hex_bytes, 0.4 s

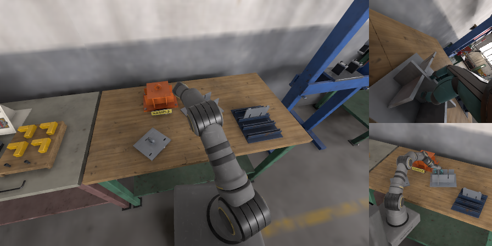R 80 631 607, 8 100 0, 86 -7 51, 15, tips 13 26 105, 21 53 106, 5 54 105. Base. Camera 696, 0 79 61, 100 0 0

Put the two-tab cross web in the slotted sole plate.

7F680F752800800800B507F47CF7FE7FA82C7FA800827800800800800
